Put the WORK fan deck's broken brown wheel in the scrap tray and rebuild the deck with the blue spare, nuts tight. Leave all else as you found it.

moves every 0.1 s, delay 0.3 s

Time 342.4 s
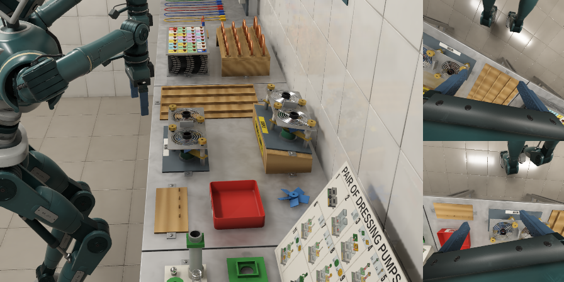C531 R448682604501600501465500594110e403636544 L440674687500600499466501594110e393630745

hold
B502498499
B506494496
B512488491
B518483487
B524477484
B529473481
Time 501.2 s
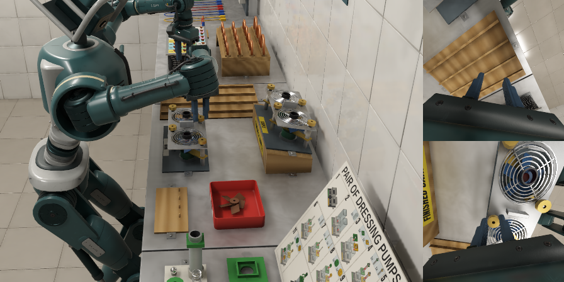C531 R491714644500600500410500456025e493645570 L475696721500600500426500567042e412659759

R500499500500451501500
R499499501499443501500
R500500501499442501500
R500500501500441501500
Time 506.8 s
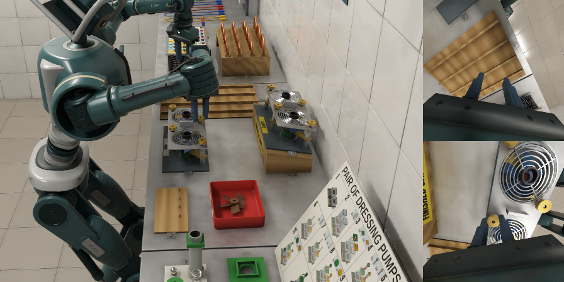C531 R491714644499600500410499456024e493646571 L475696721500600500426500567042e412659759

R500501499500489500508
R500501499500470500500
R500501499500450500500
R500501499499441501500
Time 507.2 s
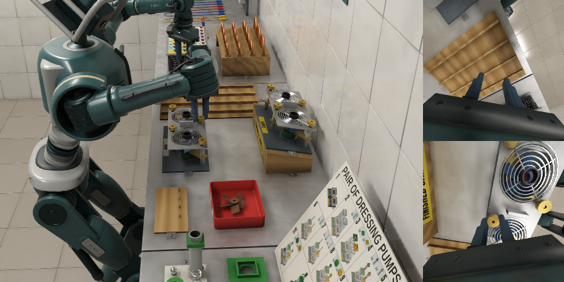C531 R491714644500600500414500450024e493646571 L475696721500600500426500567042e412659759

R500501500499440501500
R501500501499441501500
R500500500499441501500
R500499500500440501500
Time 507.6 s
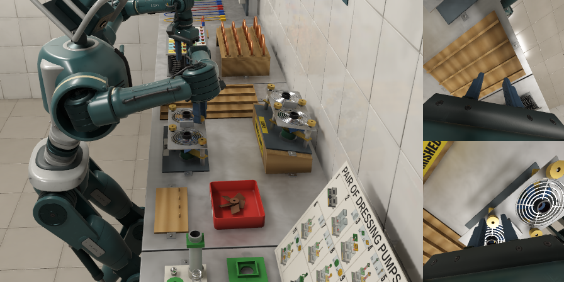C531 R491715644500600500477500403032e494650570 L475696721500600500426500567042e412659759

R500500500500441501500
R500500500500441501500
R500500500499441501500
R500500500499441501500
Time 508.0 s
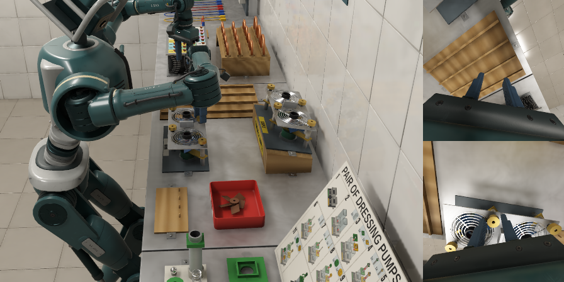C531 R491715644500600500562500421032e495654570 L475696721500600500426500567042e412659759

R500500501500441501500
R500500500500441501500
R500500500499441501500
R500500500499441501500
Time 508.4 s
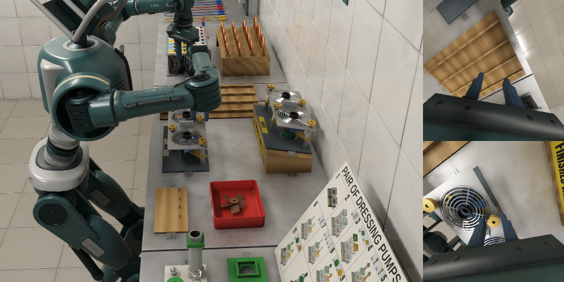C531 R491715644500600500600500499032e495657569 L475696721500600500426500567042e412659759

R500500500499441501500
R500500500500441501500
R500500500500440501500
R500500500499441501500
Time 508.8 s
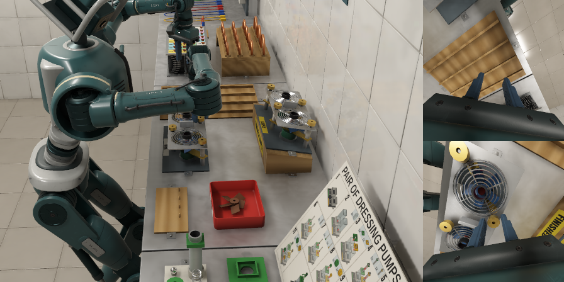C531 R491715644500600500563500577032e495659570 L475696721500600500426500567042e412659759

R500500500499441501500
R500500500499441501500e500500500
R500500500499441501500
R500500500500441501500
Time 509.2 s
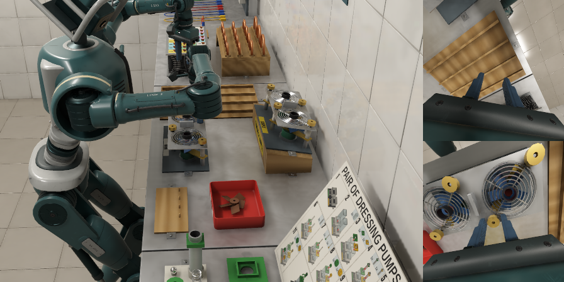C531 R491715644500600500479500598032e496661570 L475696721500600500426500567042e412659759

R500500500500445501468
R500500500500464500500
R500500501500485500500
R500500501500501500500
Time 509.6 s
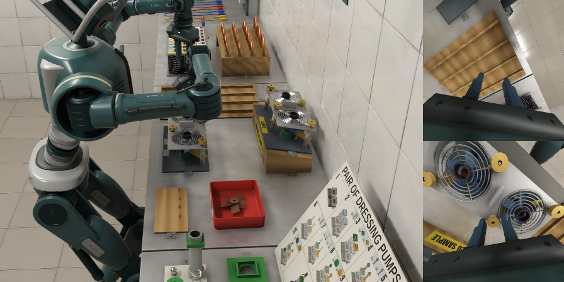C531 R491715644500600500412500547027e496662569 L475696721500600500426500567042e412659759

R500500501500514500500
R500500501500533499500
R500500501500550499500
R500500501501558499500
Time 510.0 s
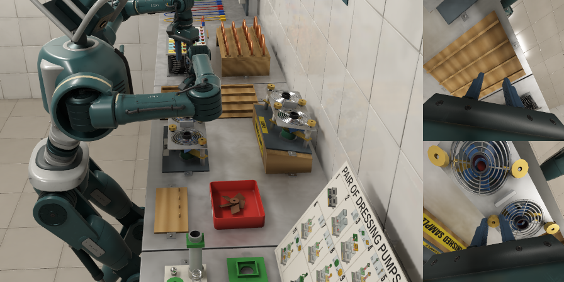C531 R491715643500600500413500549025e496662569 L475696720500600500426500567042e412659759

R500500501501560498500
R500500501500561498500e499492501
R500500500500560499500
R500500500501559499500
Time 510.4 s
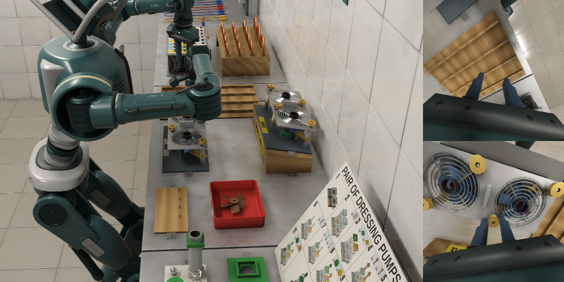C531 R491715644500600500480500598025e496662569 L475696720500600500426500567042e412659759

R500500500501559499500
R500500500501559499500
R500501500501559498500
R500501500501560498500
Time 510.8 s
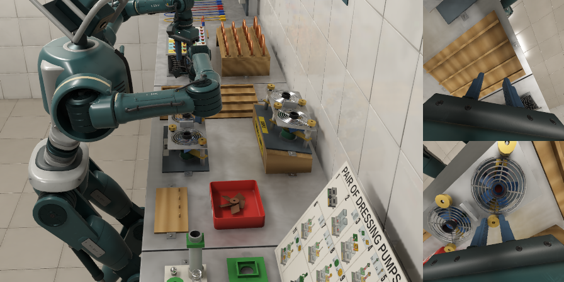C531 R491715644499600500555501583025e495659569 L475696721500600500426500567042e412660759

R500501500501560498500
R500501500500559498500e499491501
R500501500500559498500
R500501500500559498500
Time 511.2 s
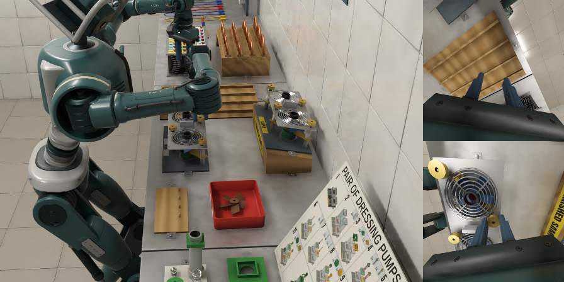C531 R491715644499600500600501508025e495658569 L475696721500600500426500567042e412660759

R500501500500559498500
R500501500500559498500
R500501500500559498500
R500501500500559498500e498489501
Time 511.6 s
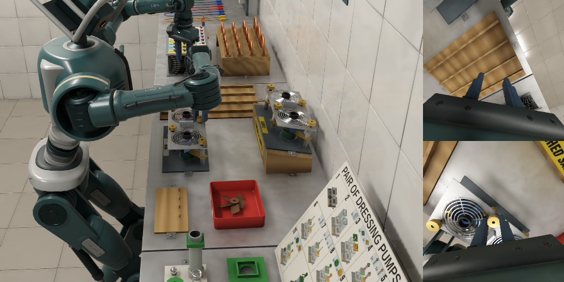C531 R491715644499600500569501428025e495654570 L475696721500600500426500567042e412659759

R500501500500559499500
R500501500500559499500
R500501499500559499500
R500501499501559499500
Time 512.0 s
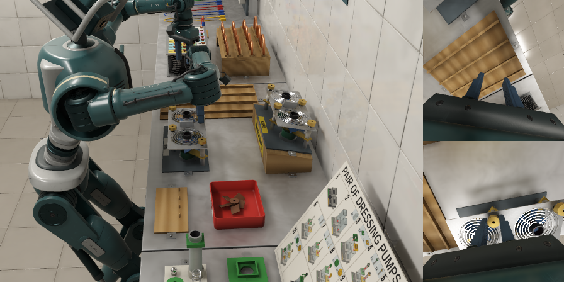C531 R491715644500600500487500401025e494651570 L475696721500600500426500567042e412659759

R500501499501556498500
R500501499500535499500
hold
hold
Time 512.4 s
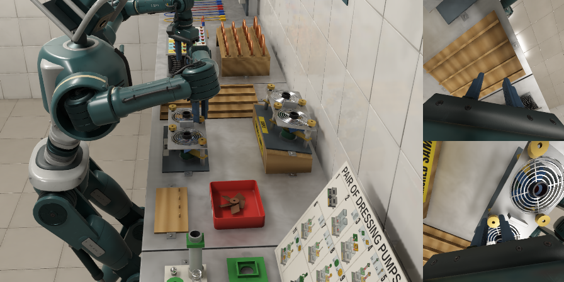C531 R491715644500600500416500446025e493647570 L475696721500600500426500567042e412659759

hold
R500501499500496500510
R500501499500489500507
R500500500500469500500
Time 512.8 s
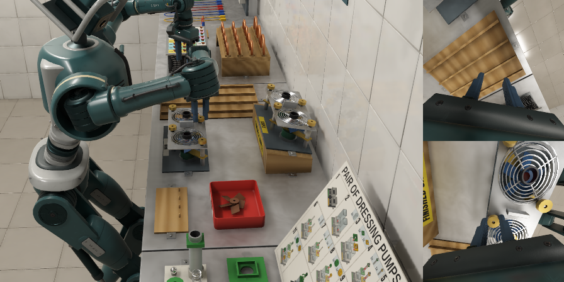C531 R491715644500600500411500455025e493647570 L475696721500600500426500567042e412659759

R500499501499451500500
R500499501499443501500
R500500501499441501500
R500500500500441501500
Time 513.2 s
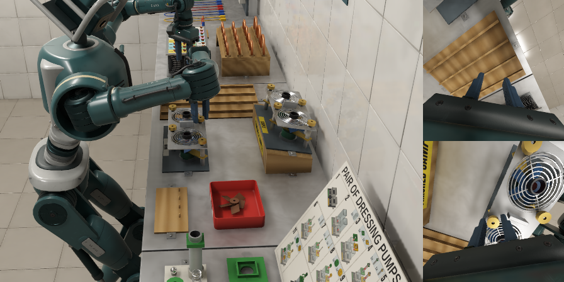C531 R491715644500600500446500416031e494649570 L475696721500600500426500567042e412659759

R500500500500441501500
R500500500499441501500
R500500500499441501500
R500500500500441501500
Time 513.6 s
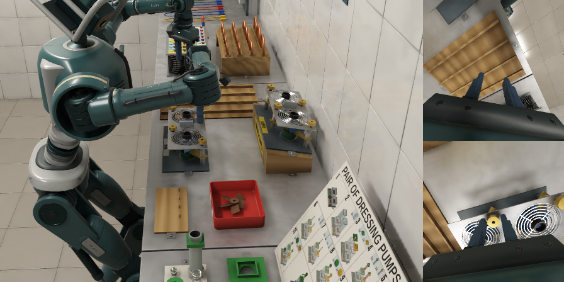C531 R491715644500600500522500402031e495653570 L475696721500600500426500567042e412659759

R500500500500441501500
R500500500499441501500
R500500500499441501500e500501501
R500500500500441501500
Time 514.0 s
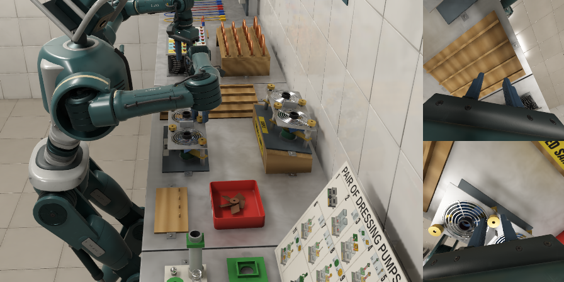C531 R491715644500600500594500466031e495656569 L475696721500600500426500567042e412659759

R500500500500441501500
R500500500499441501500
R500500500499441501500
R500500501500440501500
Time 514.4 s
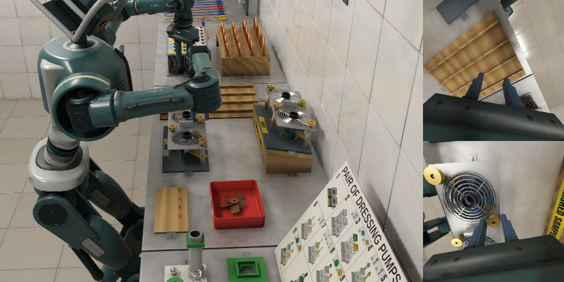C531 R491715644500600500591500542031e495658569 L475696721500600500426500567042e412659759

R500500500500440501500
R500500500499441501500
R500500500499441501500
R500500500499441501500
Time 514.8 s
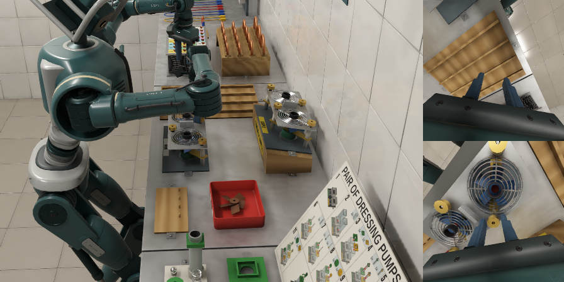C531 R491715644500600500523500597031e496660569 L475696721500600500426500567042e412659759

R500500500499441501500
R500500500500441501500
R500500500500445501468
R500500500500464500500
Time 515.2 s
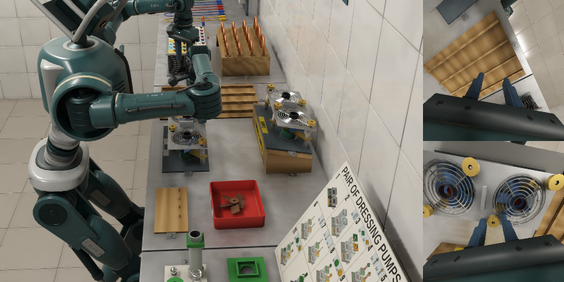C531 R491715644500600500438500579031e496662570 L475696721500600500426500567042e412659759

R500500500500486500500
R500500501500501500500
R500500501500513500500
R500500501500533499500
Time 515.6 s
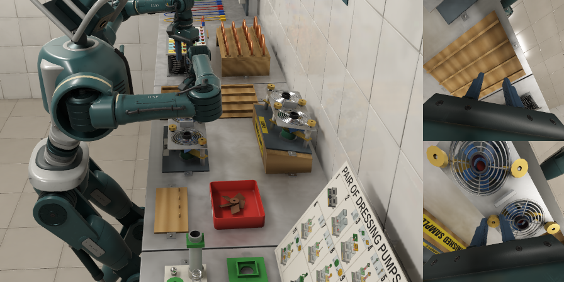C531 R491715644500600500406500535025e496663569 L475696721500600500426500567042e412659759

R500500501500550499500
R500500501501558499500e499493501
R500501500501560498500 Le499498500
R500501500500560498500
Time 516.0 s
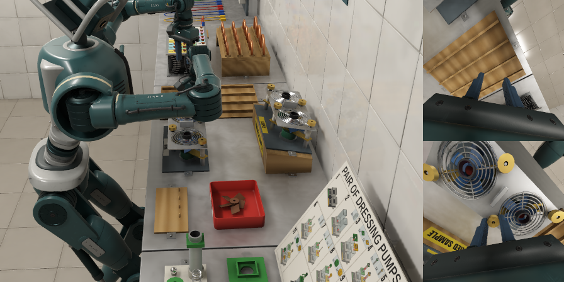C531 R491715644499600500439500579025e496663569 L475696720500600500426500567042e412659759

R500501500500560499500
R500501500500559499500
R500501500501559499500
R500501500501559499500
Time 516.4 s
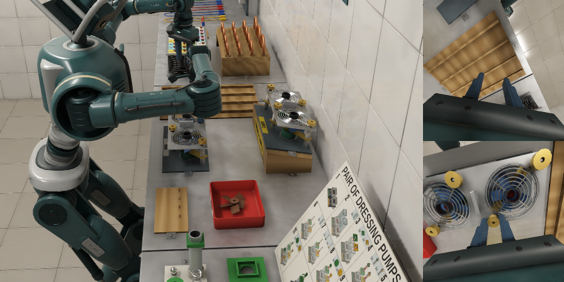C531 R491715644500600500514500599025e496660569 L475696721501600500426500567042e412659759

R500501500501559498500
R500501500500559498500
R500501500501559499500
R500501500501559498500
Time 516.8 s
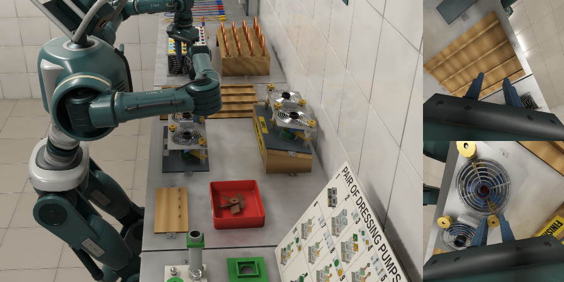C531 R491715644499600500586501551025e495658569 L475696721500600500426500567042e412659759

R500501500500560498500
R500501500500559498500e498490502
R500501500500559498500
R500501500500559498500
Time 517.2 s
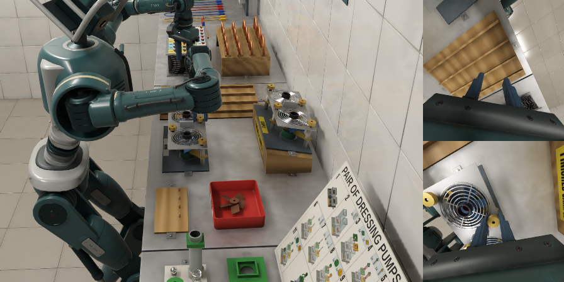C531 R491715644499600500594501465025e495657569 L475696721500600500426500567042e412659759

R500501500500559498500
R500501500500559498500
R500501500500559499500
R500501500500560499500
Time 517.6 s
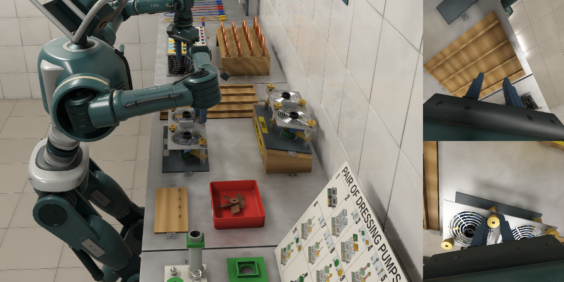C531 R491715644499600500531500405025e494653570 L475696721500600500426500567042e412659759

R500501500500560499500
R500501499500559499500
R500501499500555498500e497488502
R500501499500534498500
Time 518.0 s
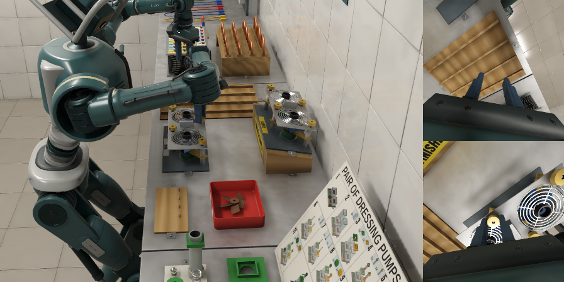C531 R491715644499600500445500416025e494650570 L475696721500600500426500567042e412659759

R500501499500512499500
hold
hold
R500501499500496500510
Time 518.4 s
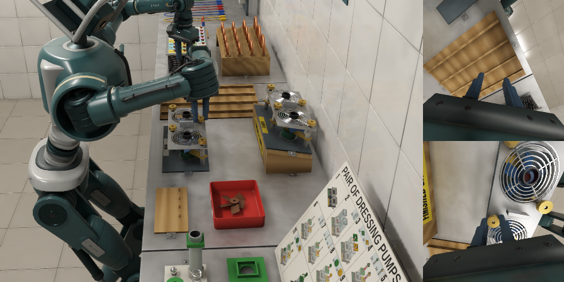C531 R491715644500600500410500456025e493647571 L475696721500600500426500567042e412659759

R500501499500489500507
R500500500500469500500
R500499501500450501500
R500500501500442501500
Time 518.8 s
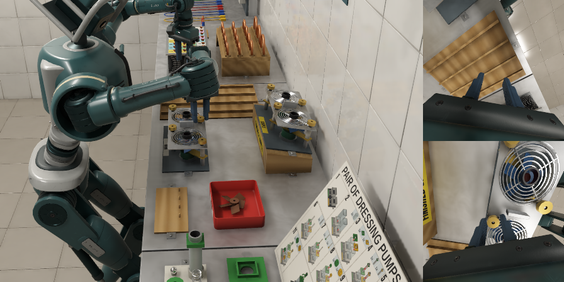C531 R491715644500600500414500450032e493647570 L475696721500600500426500567042e412659759

R501500500500441501500
R500500500499441501500
R500500500499441500500
R500500500500441501500
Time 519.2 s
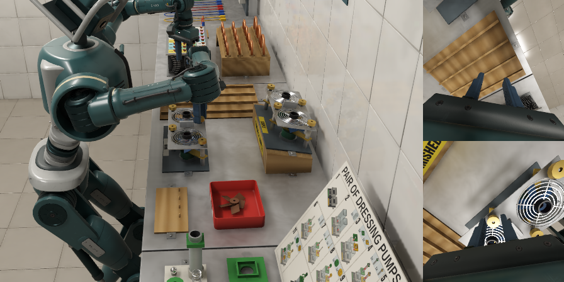C531 R491715644500600500488500401032e494651570 L475696721500600500426500567042e412659759

R500500500500441501500
R500500500499441501500
R500500500499441501500
R500500501500440501500
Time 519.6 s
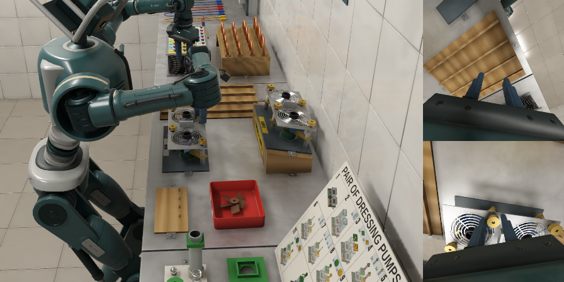C531 R491715644500600500562500421032e495655569 L475696721500600500426500567042e412659759

R500500500500440501500
R500500500499441501500
R500500500499441501500
R500500500499441501500
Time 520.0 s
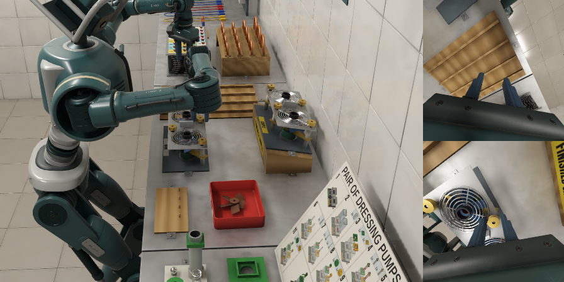C531 R491715644500600500600500499032e495658569 L475696721500600500426500567042e412659759

R500500500500441501500e500500501
R500500500500441501500
R500500500499441501500
R500500500499441501500
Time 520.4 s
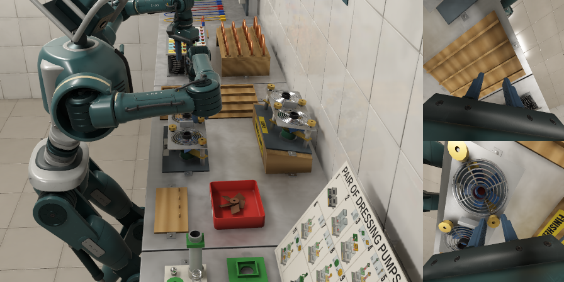C531 R491715644500600500563500578032e495659569 L475696721500600500426500567042e412659759

R500500500500441501500
R500500500500441501500
R500500500499441501500
R500500501499441501500
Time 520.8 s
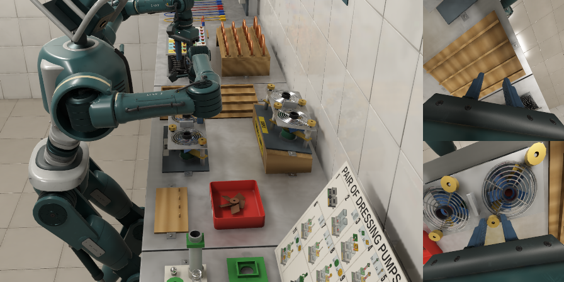C531 R491715644500600500479500598032e496661569 L475696721500600500426500567042e412659759

R500500500499445500468
R500500500500464500500
R500500500500485500500
R499500500500501500500
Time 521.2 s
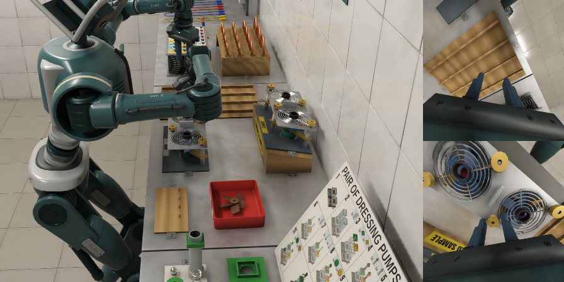C531 R491715644500600500412500547031e496663570 L475696721500600500426500567042e412659759

R500500500500513500500
R500500500500533500500
R500500500501550499500
R499500500501557499500
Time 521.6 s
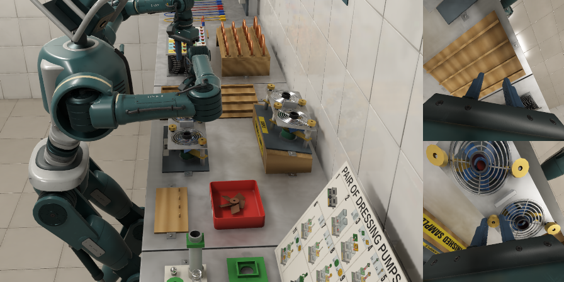C531 R491715644500600500410500543025e496663569 L475696721500600500426500567042e412659759

R499500500501558499500
R499500500500558499500e499493501
R499501500500559499500
R499501500501559499500
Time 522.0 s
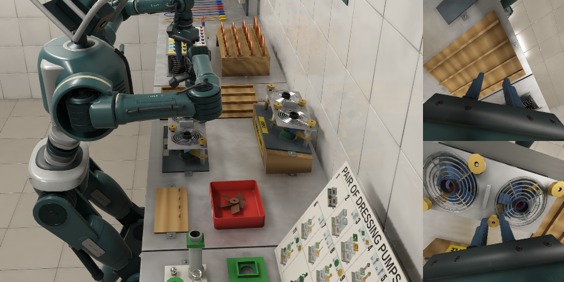C531 R491715644500600500469500595025e496662569 L475696721500600500426500567042e412659759

R500501500501559499500
R500501500501559499500
R500501500501559499500
R500501500501558499500
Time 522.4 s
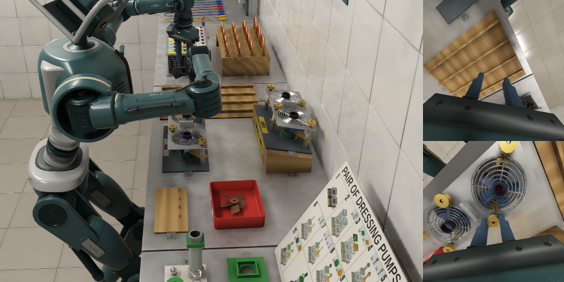C531 R491715644500600500563500577025e495660569 L475696721500600500426500567042e412659759

R500501500501558498500
R500501500500559498500e499491502
R500501500500559498500
R500501500501558498500
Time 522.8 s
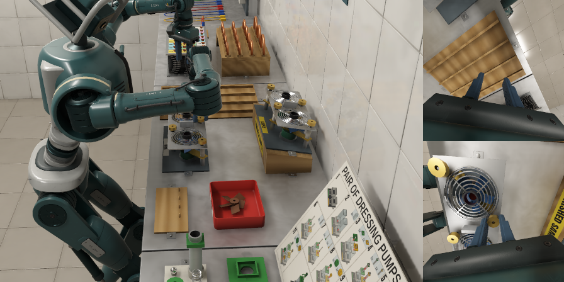C531 R491715644499600500600501500025e495658569 L475696721500600500426500567042e412659759

R500501500501559498500
R500501500500559498500
R500501500500559499500
R500501500500559499500
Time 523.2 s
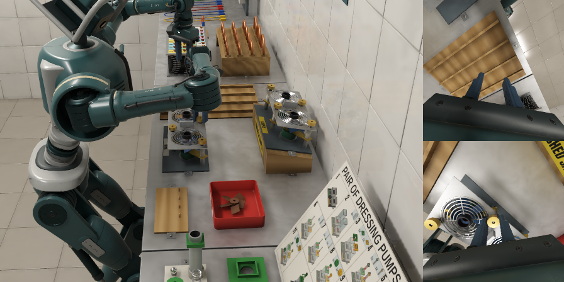C531 R491715644499600500571501430025e495655569 L475696721500600500426500567042e412659759

R500501500500559498500
R500501500500559498500e498489502
R500501500500554499500
R500501500500535500500
